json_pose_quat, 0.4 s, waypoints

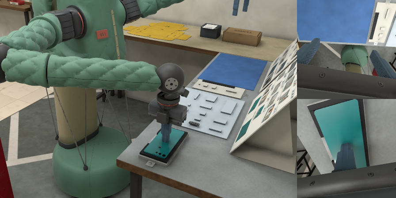R 781 -403 35, 0 0 -100, 99 17 0, 0. L 693 315 318, 0 0 -100, 0 -100 0, 110. Camera 1212 -1102 600, -52 72 -46, 80 60 3
{"right": {"position": [0.781, -0.403, 0.035], "rotation": [0.000, 0.645, 0.764, 0.001], "gripper": 0.000}, "left": {"position": [0.693, 0.315, 0.318], "rotation": [0.001, -1.000, 0.000, 0.001], "gripper": 0.110}}

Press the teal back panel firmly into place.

{"right": {"position": [0.781, -0.402, 0.019], "rotation": [-0.001, 0.645, 0.764, -0.001]}, "left": {"position": [0.693, 0.316, 0.317]}}
